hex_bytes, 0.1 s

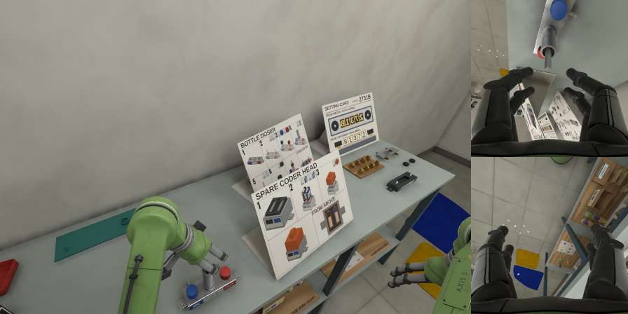R 491 628 249, 0 100 0, -78 0 63, 126, tips 18 -74 147, 18 74 147, -18 74 147, -18 -74 147. L -73 556 330, 28 90 32, -75 0 66, 52, tips 18 34 147, 18 -34 147, -18 -34 146, -18 34 147. Base. Head 4 36. Camera 1597, 0 59 81, 100 0 0

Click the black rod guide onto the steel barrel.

8027FC7FF8008008000008008008008008008008008008008008008007EC8ED7DC7F481F7D796C800800800800800800800800800800800800800800800800800
